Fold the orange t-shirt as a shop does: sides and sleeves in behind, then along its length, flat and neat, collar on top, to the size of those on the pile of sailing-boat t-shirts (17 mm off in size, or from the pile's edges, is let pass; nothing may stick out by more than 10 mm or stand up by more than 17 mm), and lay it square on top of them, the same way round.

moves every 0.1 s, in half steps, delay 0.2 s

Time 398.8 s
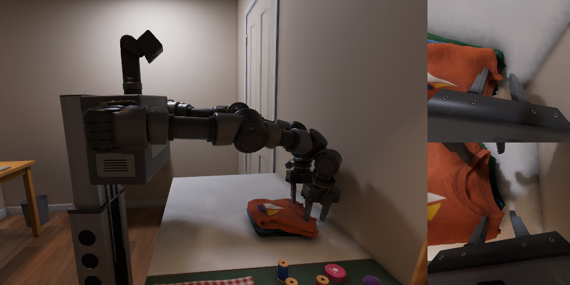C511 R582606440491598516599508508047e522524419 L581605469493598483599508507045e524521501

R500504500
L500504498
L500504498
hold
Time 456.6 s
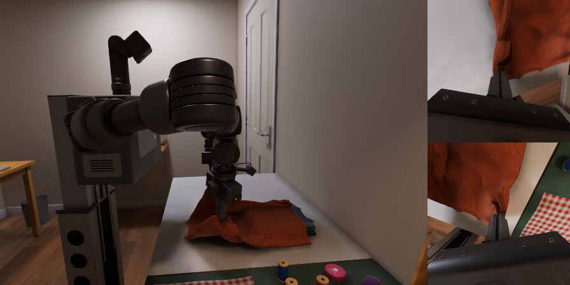C511 R501587414493598520556520419003e495500344 L496587481502598480457483411002e512492547

R497488542500494498500 L499502506496500499500
R496488548500494498500 L499502504496502499500
R495490552500492498500 L499502504496502499500
R495496554502492498500 L499500504496500499500
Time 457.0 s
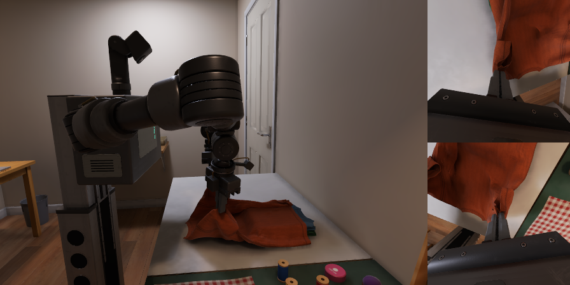C511 R501585421493598519559519421003e499498352 L496587482502598478457481412002e512493550

R495504556502492498500e525496554 L499500506494500499500
R495510554500494498500 L499502506
R495516556501494496500 L499502504496500499500
R495520556502492496500 L499502504496500499500
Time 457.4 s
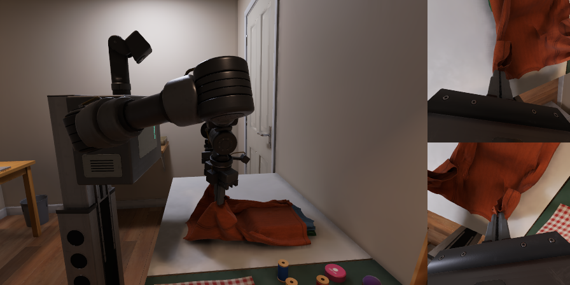C511 R500585432494598519563519425003e504497363 L496587483502597475456479413002e511494553

R495524552502492496500 L499502504496500499500
R496528550500494498500 L499502504496500499500
R496530546500494498500 L499500504496500501500
R497532542501494496500 L499500506494500501500
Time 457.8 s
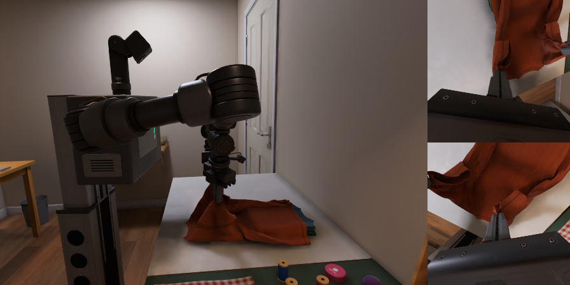C511 R499589444495598520567518428003e509501374 L496588484503596473456477413002e511496556

R497534536501494496500 L499502504494500499500
R496538532501494496500 L499502504
R496542528501496496500 L499502504496500499500
R497546524501496496500 L499502504
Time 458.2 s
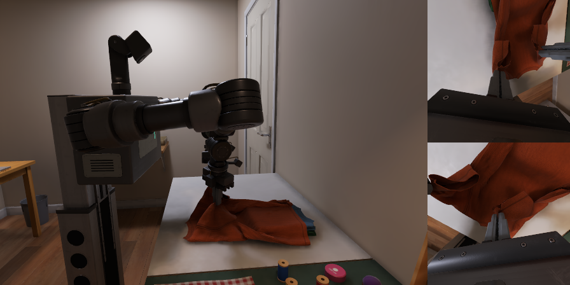C511 R498596452496598519570517431003e512507384 L496588485503595469456473414002e510498560

R497544520501496496500e505532527 L499502504496500499500
R498538516e503528523 L499500504
R499530510502498498500e502524514 L500500502498500500500
R499520506502498498500 L500498500498500500500
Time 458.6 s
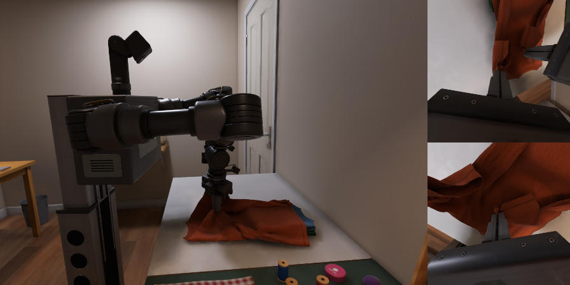C511 R498605457498598519573515433003e513515389 L496589485503594467456472415002e509500563

R498514502
hold
hold
hold
